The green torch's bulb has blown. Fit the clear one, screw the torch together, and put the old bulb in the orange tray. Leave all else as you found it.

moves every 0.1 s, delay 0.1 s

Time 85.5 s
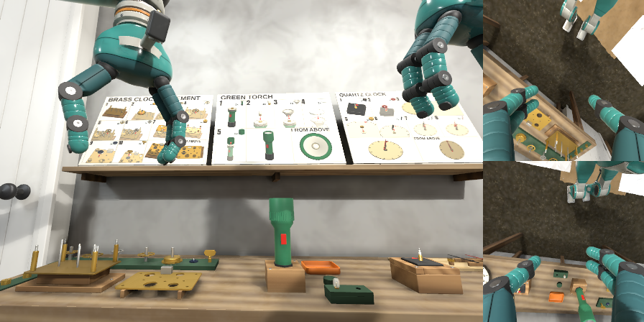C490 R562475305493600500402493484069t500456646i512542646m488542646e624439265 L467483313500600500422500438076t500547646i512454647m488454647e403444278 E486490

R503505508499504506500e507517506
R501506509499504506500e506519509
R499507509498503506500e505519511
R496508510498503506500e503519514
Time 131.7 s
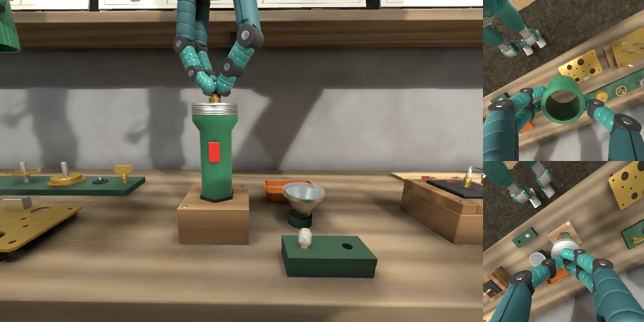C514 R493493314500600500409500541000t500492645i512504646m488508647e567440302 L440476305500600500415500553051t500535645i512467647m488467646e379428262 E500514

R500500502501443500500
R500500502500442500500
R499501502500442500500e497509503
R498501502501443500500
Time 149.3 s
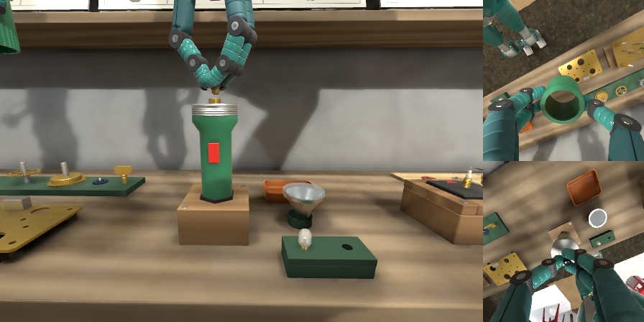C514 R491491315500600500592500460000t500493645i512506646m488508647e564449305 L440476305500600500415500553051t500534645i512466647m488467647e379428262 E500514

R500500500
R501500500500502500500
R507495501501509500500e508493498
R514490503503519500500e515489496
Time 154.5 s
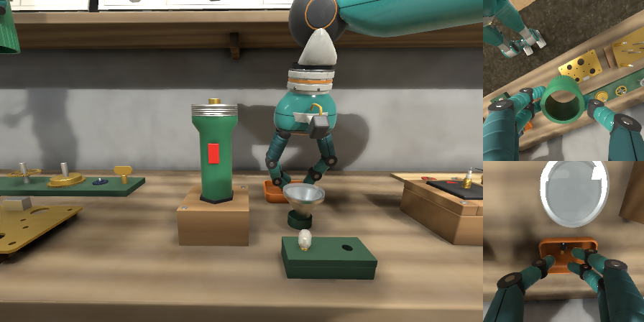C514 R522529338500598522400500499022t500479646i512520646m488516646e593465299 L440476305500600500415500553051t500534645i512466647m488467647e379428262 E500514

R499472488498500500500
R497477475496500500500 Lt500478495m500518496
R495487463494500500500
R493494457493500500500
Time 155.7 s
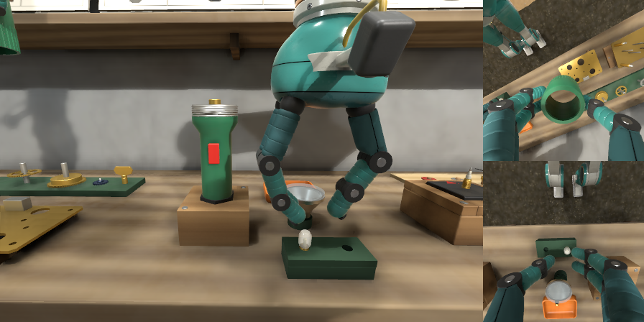C514 R517522297500600501400500499024t500479646i512520646m488520647e592460299 L440476305500600500415500553051t500534645i512467647m488467647e379428262 E500514

hold
hold
R499506501t500503500i500498500m500497500
R498513501t500503499m500498499
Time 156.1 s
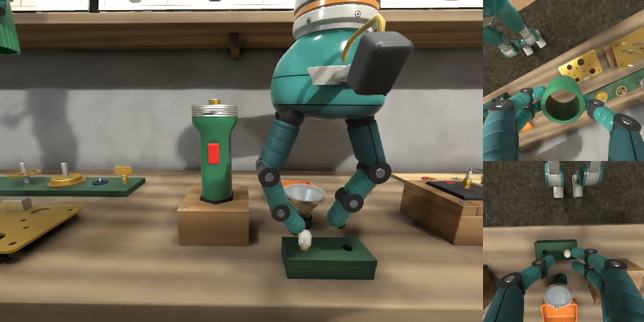C514 R517524297499600500400499499024t500479646i512520646m488520647e592461299 L440476305500600500415500553051t500534645i512467647m488467647e379428262 E500514

R498515500t500506498i500496499m500495499
R499512500t500501500i500499500m500499500
R500507500500500499500t500503499i500498499m500497499
Rt500499500i500500501m500500501
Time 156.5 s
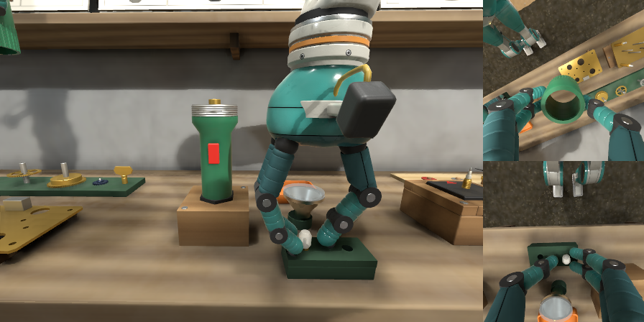C514 R516529297499600500400499499017t500483644i512517646m488516646e591465299 L440476305500600500415500553051t500534645i512467647m488467647e379428262 E500514

Rt500503499i500497499m500498499
Rt500506498i500495499m500496499
Rt500504499i500497499m500498499
Rt500504499i500496499m500497499
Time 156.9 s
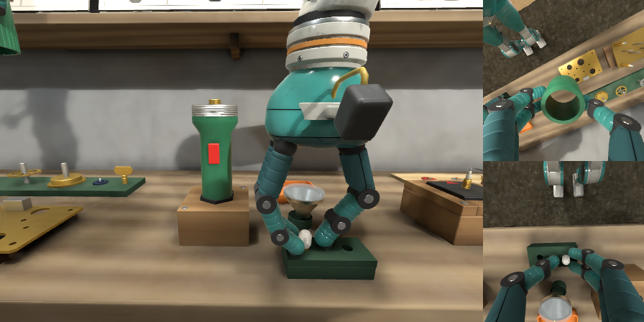C514 R516529297500600500400500499011t500486643i512514645m488514645e591465300 L440476305500600500415500553051t500534645i512467647m488467647e379428262 E500514

Rt500503499m500497499
Ri500497500m500497500
Rt500502500m500497500
Rt500502500i500498500
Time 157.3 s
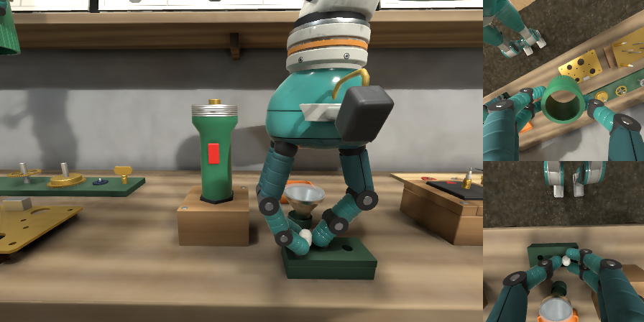C514 R516529297500600500400500499005t500489642i512512645m488511645e591465300 L440476305500600500415500553051t500534645i512467647m488467647e379428262 E500514

Rt500502500i500498500m500498500
Rt500503500i500497500m500497500
hold
Ri500496499m500497499
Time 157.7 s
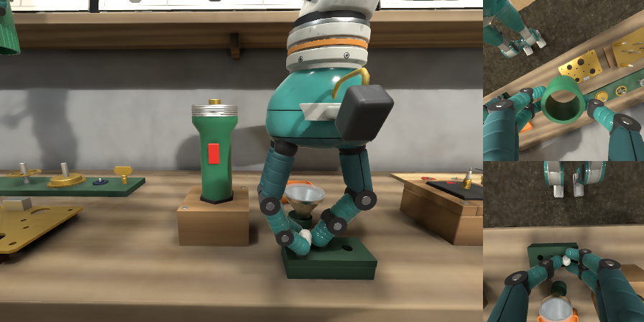C514 R516529297500600500400500499003t500491643i512511645m488510645e591465300 L440476305500600500415500553051t500534645i512467647m488467647e379428262 E500514

Rt500503499i500495499m500497499
Rt500504499
hold
Rm500497500
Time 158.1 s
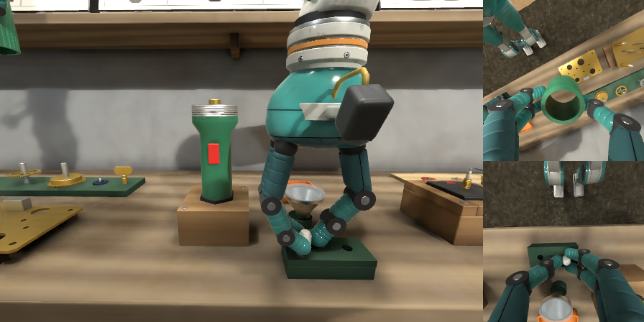C514 R516529297500600500400500499001t500491643i512510645m488508645e591465300 L440476305500600500415500553051t500534645i512467647m488467647e379428262 E500514

hold
Rm500497499
R500500500t500504499i500495499m500497499
R500496500
R500491500t500505498m500497499
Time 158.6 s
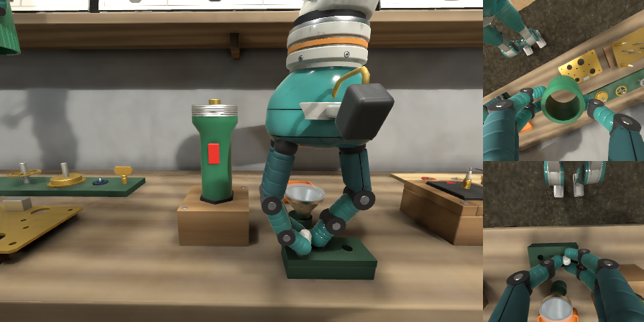C514 R516529297500600500400500499000t500491644i512510646m488508645e591465300 L440476305500600500415500553051t500534645i512467647m488467647e379428262 E500514

R500488500i500494498m500496499
R500489500t500503499i500496499m500498500
R500494500
R500498500m500498499
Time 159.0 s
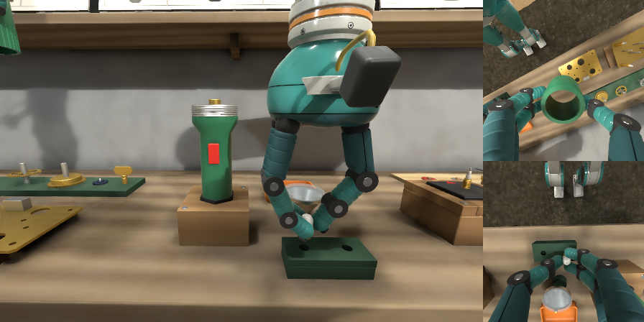C514 R516525297500600500400500499000t500491644i512510646m488508646e591463299 L440476305500600500415500553051t500534645i512467647m488467647e379428262 E500514

Rm500497499
hold
R500498500500498500500
R500490500500490500500
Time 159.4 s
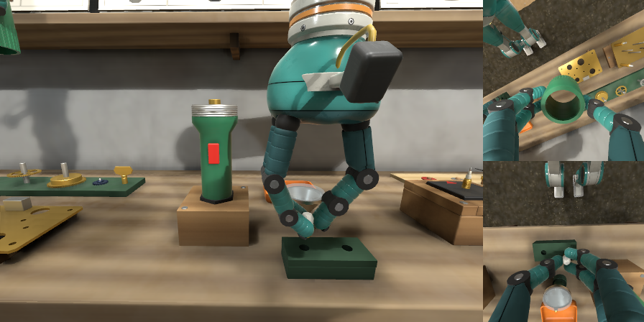C514 R516524297500600500400500498000t500491644i512510646m488507646e591462299 L440476305500600500415500553051t500534645i512467647m488467647e379428262 E500514

R500479500500479501500
R499468500500468501500e501480497
R499460499500460500500
R500456499500456500500t500505498i500495498
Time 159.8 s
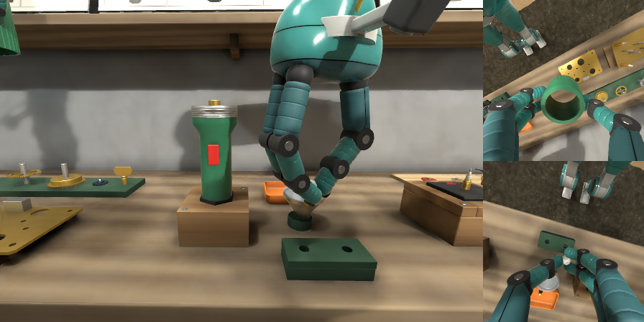C514 R516514297499600500408500462000t500491644i512510646m488507646e591458299 L440476305500600500415500553051t500534645i512467647m488467647e379428262 E500514

R500456500499454500500i500494498m500496498
R498458501500454500500t500506498
R495463503500454500500
R490471507500454500500i500495498e485489504
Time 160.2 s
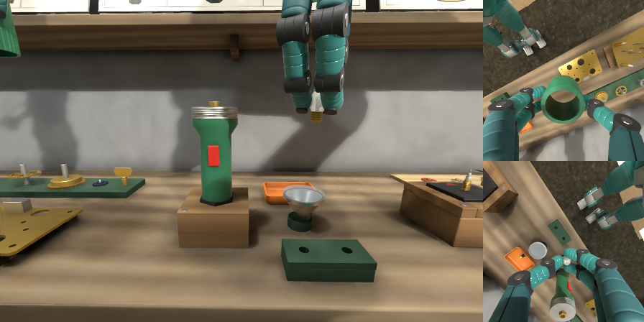C514 R515495297500600500453500412000t500492644i512508646m488507646e590450298 L440477305500600500415500553051t500534645i512467647m488467647e379428262 E500514

R485479511500454500500t500506498i500495498m500495499e483484503 Le500500499
R479488515501454500500m500495498e477489505
R474494518501454501500e475490505
R472498521501454501500e472497507
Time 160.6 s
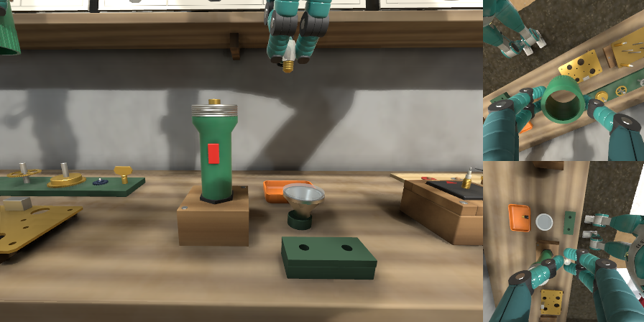C514 R509487302500600500513500401000t500492644i512508646m488507646e583445300 L440476305500600500415500553051t500534645i512467647m488467647e379428262 E500514

R471500522501454500500e468505509
R471502521501454500500e468510509
R473504520501456501500e471508507
R480508515501468501500
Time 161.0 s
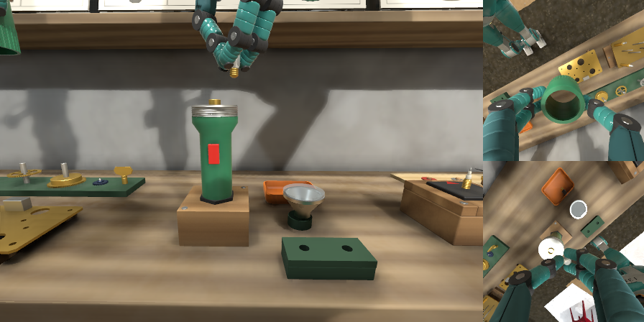C514 R495487312500600499579499439000t500492644i512508646m488507646e569446303 L440476305500600500415500553051t500534645i512467647m488467647e379428262 E500514

R489512508501482500500
R496509503501492500500
R499503501
hold
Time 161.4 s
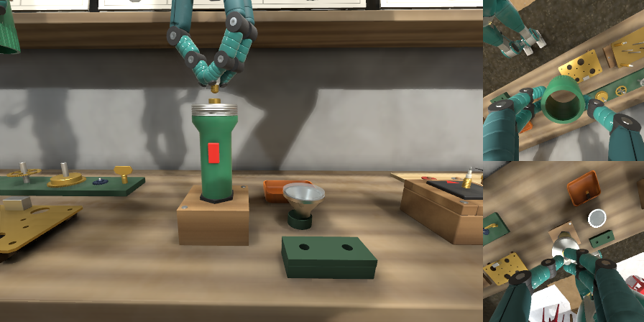C514 R491490315501600500592499460000t500492644i512508646m488507646e563449305 L440476305500600500415500553051t500534645i512467647m488467647e379428262 E500514

hold
R500502500
R500504500
R500505500
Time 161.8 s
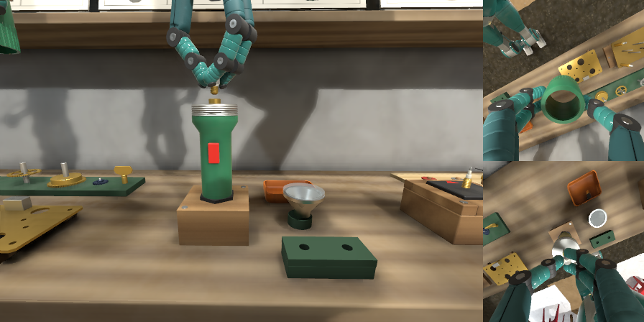C514 R491491315500600500592500460000t500492644i512508646m488507646e563449305 L440476305500600500415500553051t500534645i512467647m488467647e379428262 E500514

R500504500499504500500
R501502501499524500500
R501501501500546500500
R502501501500556500500e504491498
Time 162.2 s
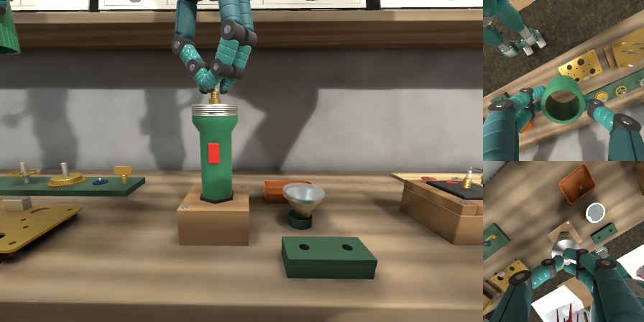C514 R491492316500600499584500446000t500492645i512508646m488507646e563450305 L440476305500600500415500553051t500534645i512467647m488467647e379428262 E500514

R502501501499558500500
R502500501499558500500
R502500500500557500500e503493498
R502500499500557500500
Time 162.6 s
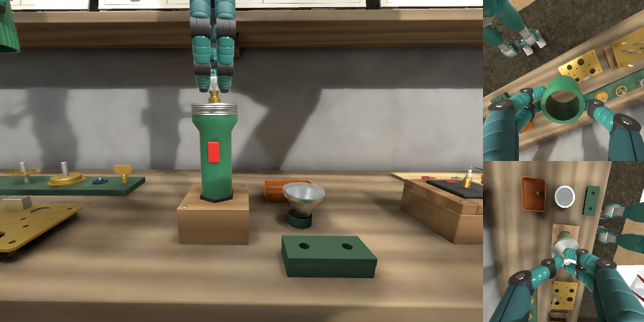C514 R492492316500600500503500400000t500492645i512508646m488507646e565446304 L440476305500600500415500553051t500534645i512467647m488467647e379428262 E500514

R502501499499558500500e504491497
R502500499499558500500
R501500499499558499500
R500500499499558500500e500490497
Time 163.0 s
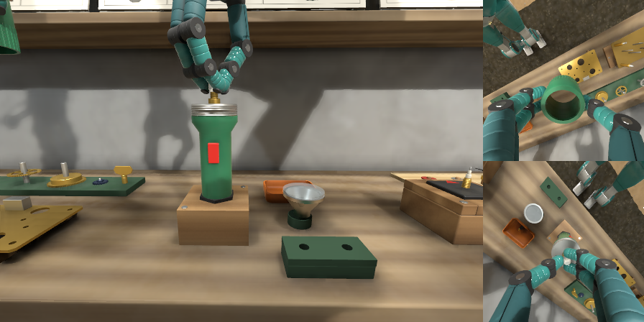C514 R493492316500600500425500434000t500492645i512508646m488507646e566443303 L440476305500600500415500553051t500534645i512467647m488467647e379428262 E500514

R500500498499557500500
R501500498499558500500e502489496
R500500498500558500500
R499500498500558500500
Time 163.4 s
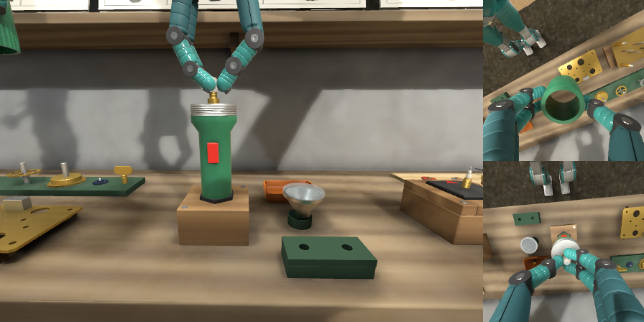C514 R493492315500600500401500516000t500492645i512508646m488507646e567438301 L440476305500600500415500553051t500534645i512467647m488467647e379428262 E500514

R499500498499558500500e499487495
R498500499499558500500
R498500499499558500500
R498500499499557500500e497488495
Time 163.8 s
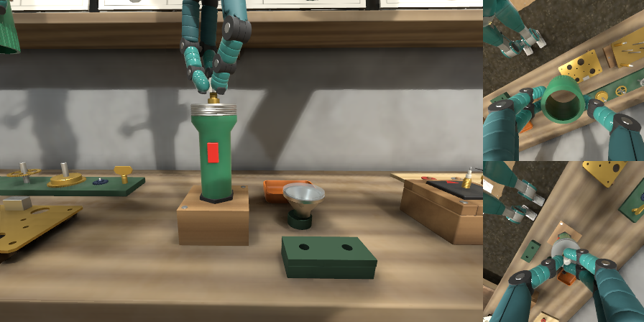C514 R492492314500600500449500586000t500492645i512508646m488507646e566433299 L440476305500600500415500553051t500534645i512467647m488467647e379428262 E500514

R498500500499558500500
R497499500499558500500
R497498500500558500500e496486493
R498497501500557500500
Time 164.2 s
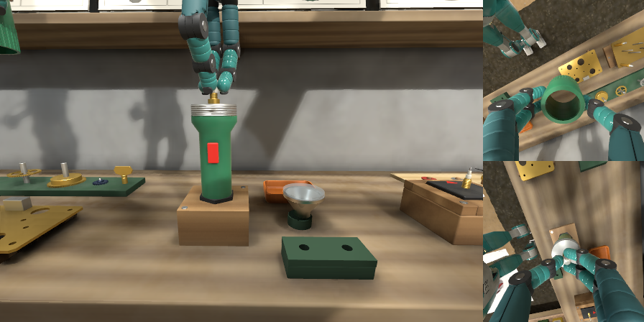C514 R491493314500600499534501594000t500492645i512508646m488507646e565429297 L440476305500600500415500553051t500534645i512467647m488467647e379428262 E500514

R498496501499558500500e493483491
R498496502499558500500
R499496502500554500500
R500497501500534500500
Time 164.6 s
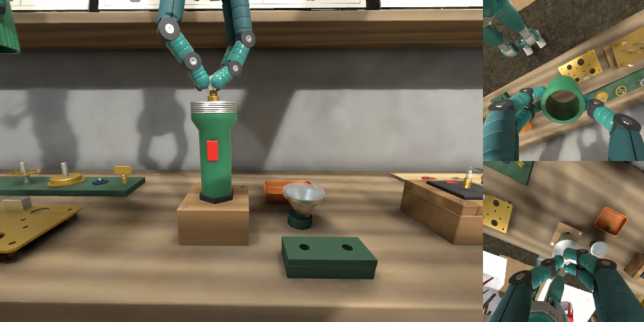C514 R491492315500600499594500535000t500492645i512508646m488507646e562422294 L440476305500600500415500553051t500534645i512467647m488467647e379428262 E500514

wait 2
R500498500500500500500
Rt500506497i500494498
R500501500t500502498i500498499m500498499
R500503500500499500500t500495500i500504500m500505500
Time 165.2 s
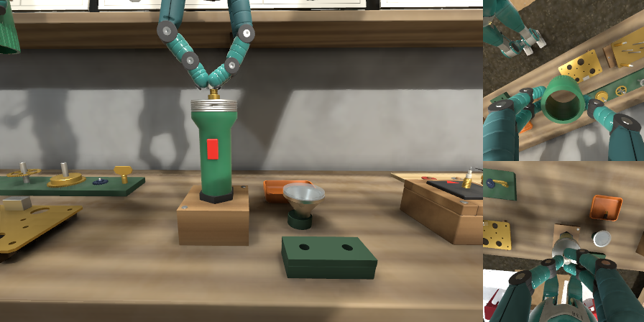C514 R491491315500600500599500515000t500492645i512508646m488507646e562420293 L440476305500600500415500553051t500534645i512467647m488467647e379428262 E500514

R500502499500498500500t500490501i500508501m500509501
R500499499500497500500t500490501i500509500m500510501
R500499500500497500500t500493501i500508500m500509501
R500500500500493500500m500507500
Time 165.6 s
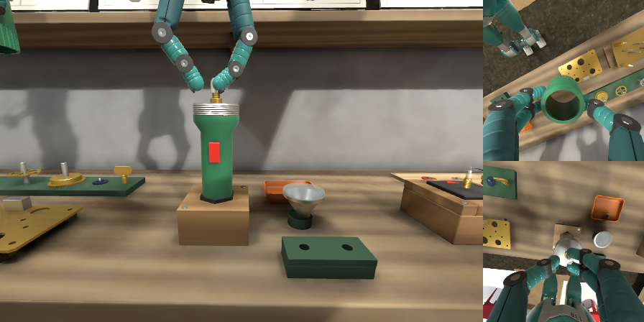C514 R491492315500600500598500518012t500484645i512514647m488514646e562421293 L440476305500600500415500553051t500534645i512467647m488467647e379428262 E500514

R501501499500473500500i500502500m500502500e502504502
R501501498501453500500i500499500m500499500
R502501498501445500500
R502500499501443500500e504512507
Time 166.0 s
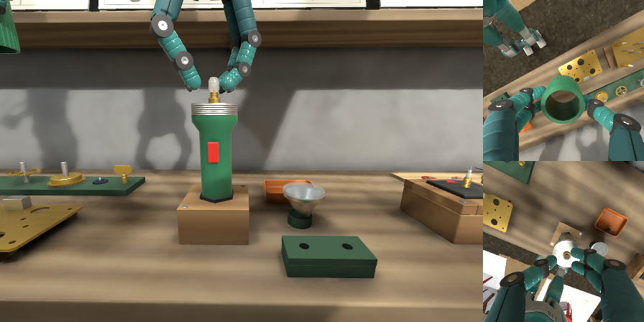C514 R491492314500600500584500554020t500482646i512519646m488519647e563423294 L440476305500600500415500553051t500534645i512467647m488467647e379428262 E500514

R502501499501443500500
R502501499501443500500
R503501500500443500500e504513506
R502500500500443500500
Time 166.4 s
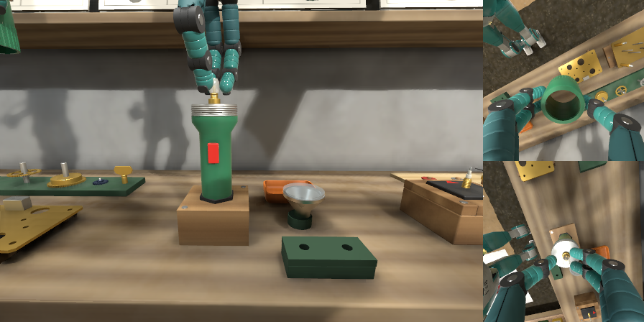C514 R492492314500600500513500599019t500482646i512517646m488517647e565429298 L440476305500600500415500553051t500534645i512467647m488467647e379428262 E500514

R502500501501443500500
R502500501501443500500e503510504
R502500501501443500500
R501500501501443500500
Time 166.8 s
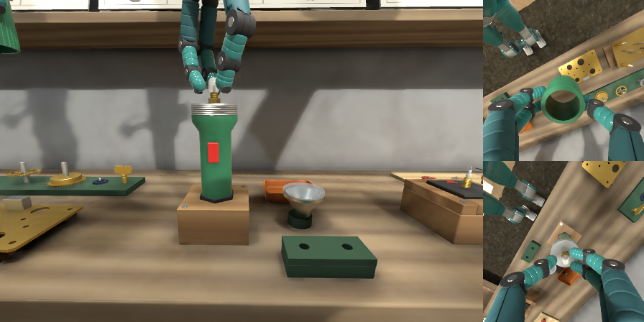C514 R492492314499600500432500574019t500482646i512517646m488517647e567434300 L440476305500600500415500553051t500534645i512467647m488467647e379428262 E500514

R501501502500443500500e499510504
R500500503500443500500
R500500502501443500500
R499500502501442500500e499509503
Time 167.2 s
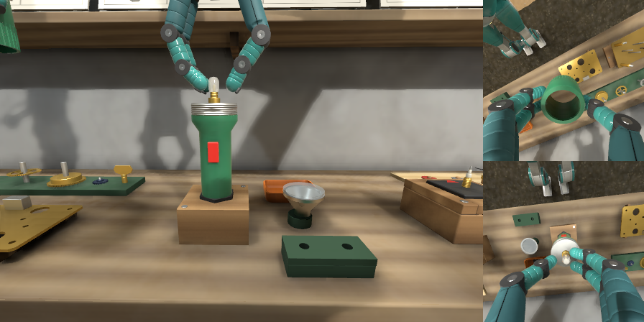C514 R493492315500600499400500496019t500482646i512517646m488517647e567439301 L440476305500600500415500553051t500534645i512467647m488467647e379428262 E500514

R499500502501443500500
R499500501501443500500
R498501501501443500500e497509503
R498500501500442500500
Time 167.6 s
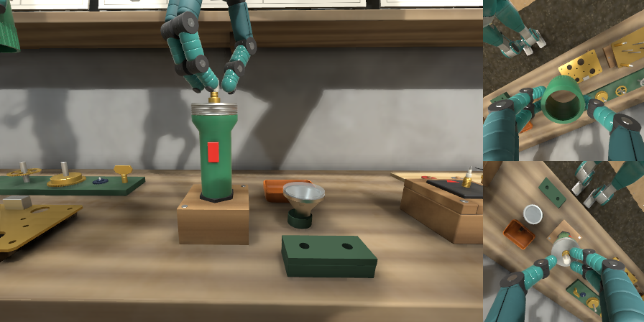C514 R492492316500600500438500421019t500482646i512517646m488517647e566444303 L440476305500600500415500553051t500534645i512467647m488467647e379428262 E500514

R498500500500443500500e497506502
R498500500501443501500
R498500499501443500500
R498501499500443500500e496507502
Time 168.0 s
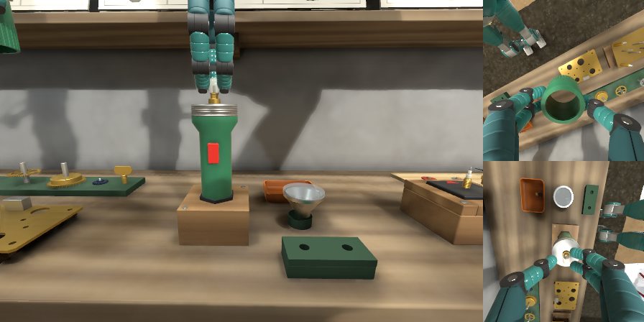C514 R492492316500600500510500401019t500482646i512517646m488517647e565447304 L440476305500600500415500553051t500534645i512467647m488467647e379428262 E500514

R498500499500442500500
R499500498501446501500
R499500499501467501500
R500500500
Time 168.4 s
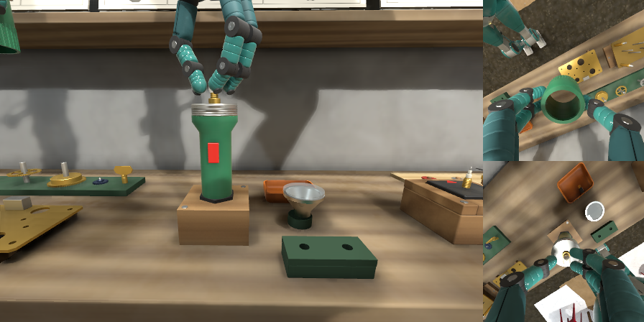C514 R491492316500600499582500443019t500482646i512517646m488517647e563450305 L440476305500600500415500553051t500534645i512467647m488467647e379428262 E500514

hold
hold
Rt500505500i500496500m500496500
Rm500495500
Rt500505500i500495500m500495500
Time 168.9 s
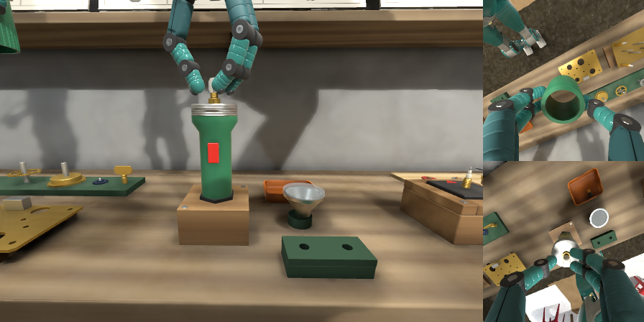C514 R491492315499600500592501460018t500482646i512517646m488517647e563451305 L440476305500600500415500553051t500534645i512467647m488467647e379428262 E500514

Rt500505500i500495500m500495500
Rt500505500i500495500m500495500
Rt500505500i500495500m500495500
Rt500505500i500495500m500499500
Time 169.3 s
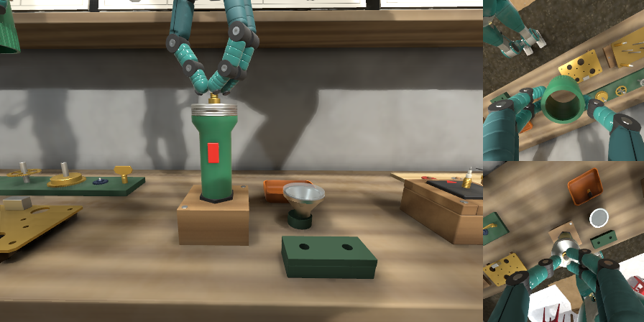C514 R491492315499600500592501460006t500489646i512511647m488511647e563451305 L440476305500600500415500553051t500534645i512467647m488467647e379428262 E500514

Rt500501499i500499499m500498499
Rt500504498i500497499m500496498
Rt500507496i500495497m500493497
Rt500506497i500496498m500494498
hold
R500500500500504500500i500497499e501495499
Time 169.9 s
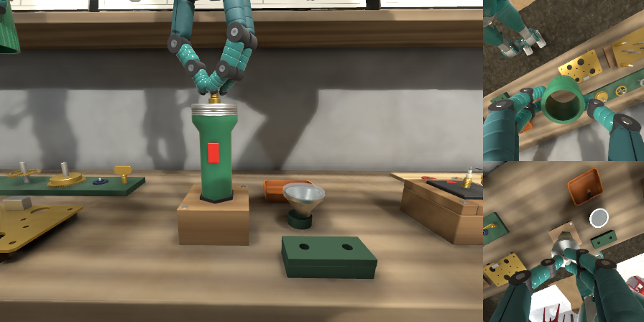C514 R491492315499600500592501460000t500492645i512508646m488509646e563451305 L440476305500600500415500553051t500534645i512467647m488467647e379428262 E500514

R500500501499524499500t500506498m500495498
R501499501499546499500
R502499501500556500500
R502500501500558500500t500507497i500496499m500494498e504492498
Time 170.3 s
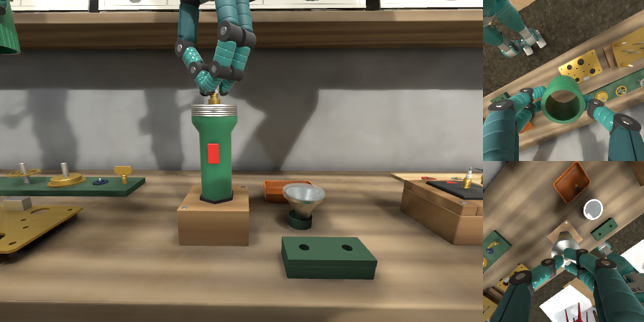C514 R491492316500600499572499430000t500492645i512508646m488509647e563449305 L440476305500600500415500553051t500534645i512467647m488467647e379428262 E500514

R502500501499557500500i500495498m500493497
R502499500499558500500
R502499500500558500500t500508496i500495498e503490497 Le500501500
R502499499500557499500
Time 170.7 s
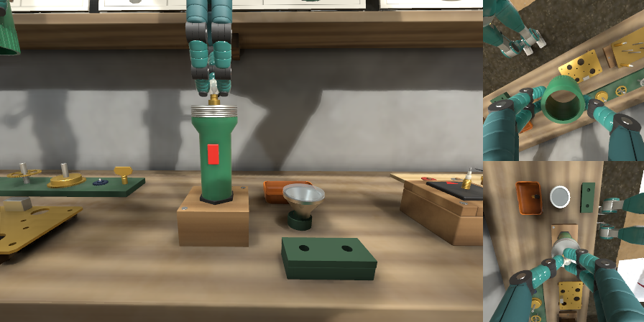C514 R492493316500600499492499400000t500492645i512508646m488508646e565447304 L440476305500600500415500553051t500534645i512467647m488467647e379428262 E500514

R502499499499558500500
R501499499499558500500e503491497
R501499498499558500500
R501499498500558500500e502488496
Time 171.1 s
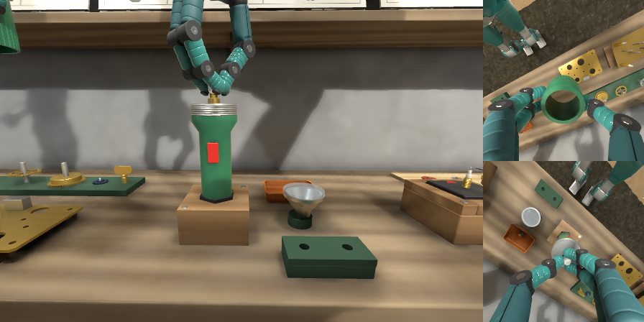C514 R493493316500600500418500443000t500493645i512508646m488508646e566442303 L440476305500600500415500553051t500534645i512467647m488467647e379428262 E500514

R500499498499558500500
R500499498499558500500e499488496
R499499498499558500500
R499499498499558500500
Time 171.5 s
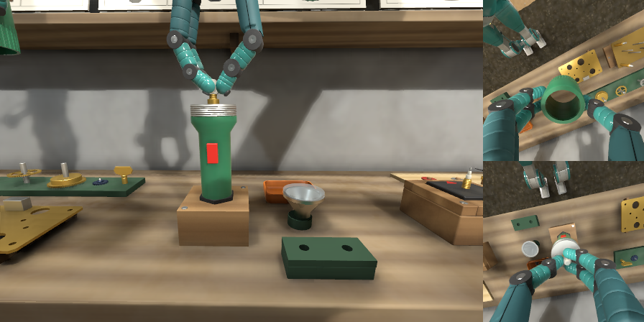C514 R493493315500600500404500527000t500493645i512507646m488508646e567438301 L440476305500600500415500553051t500534645i512467647m488467647e379428262 E500514

R498499498499558500500e498487495
R498499499500557499500
R498499499500558500500
R498499499499558500500e497487494
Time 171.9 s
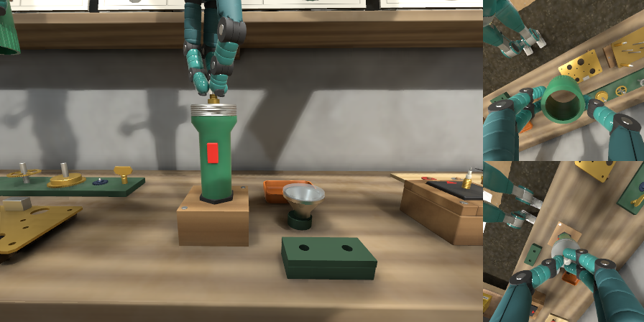C514 R492493314500600500459500591000t500493645i512507646m488508646e566433299 L440476305500600500415500553051t500534645i512467647m488467647e379428262 E500514

R498499500499558500500
R497498501500558500500
R498498501500557500500e495486493
R498499501499558500500
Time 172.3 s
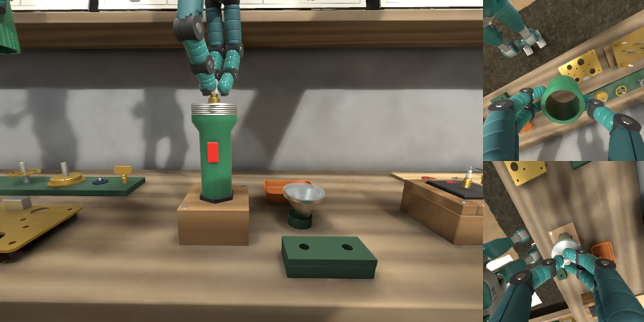C514 R491493314500600500544500590000t500493645i512507646m488508646e564427297 L440476305500600500415500553051t500534645i512467647m488467647e379428262 E500514

R498498502499558501500e495486492
R499498502500554500500
R500498501500534500500
hold
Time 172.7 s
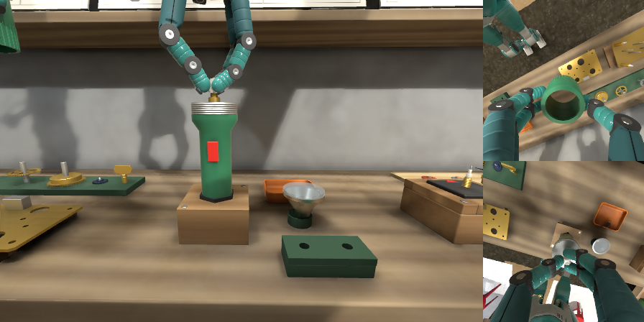C515 R491493315500600500597500525000t500493645i512507646m488508646e562421293 L440476305500600500415500553051t500534645i512467647m488467647e379428262 E500514

hold
hold
R499499500500500500500
Rt500507497
Rt500503498i500499499m500497499
